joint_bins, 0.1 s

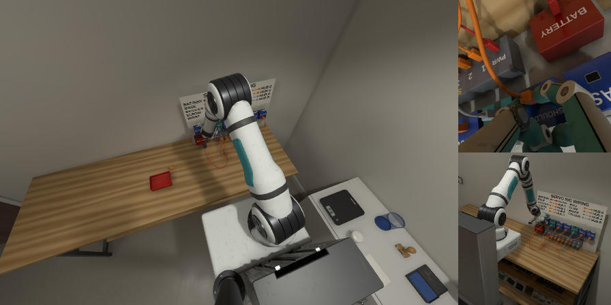R joints -9 47 105 47 -17 -44, 726 57 165, 65 -11 -75, 76 10 64, 35, tips 0 28 100, 10 -4 144, 16 19 107, -16 18 107, -15 -5 147. Torso joints 875. Camera 9 164 949, 53 -19 -83, -33 -95 0

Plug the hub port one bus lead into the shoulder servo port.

128 128 128 128 128 128 57 128 128 128 128 128 128 128 128 128 128 128 128 128 128 128 128
